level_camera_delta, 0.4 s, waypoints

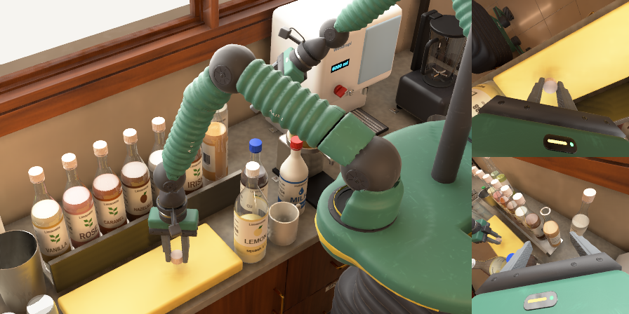R 62 970 1386, -69 72 3, 4 0 100, 91. L -134 1211 1048, 1 100 -1, -100 1 7, 30. Base. Camera 1293, 1 65 76, 100 -1 0

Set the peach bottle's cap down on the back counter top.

R500499501500500500500 L500530502501500501470 B500500500
